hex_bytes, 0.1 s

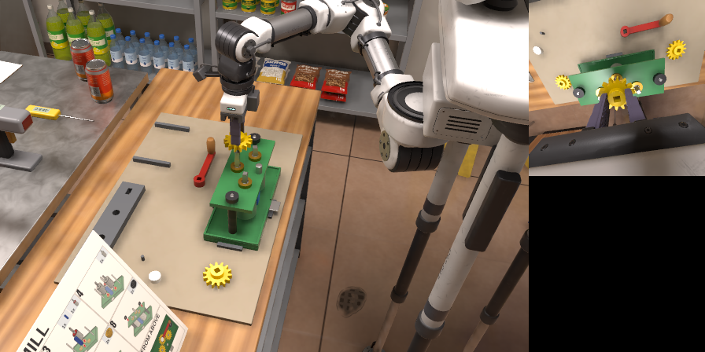R -40 706 892, 0 100 -1, 17 1 98, 29. Base. Camera 938, 2 68 73, 100 -3 0

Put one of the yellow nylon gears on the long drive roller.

800800800800800800FF1800800800
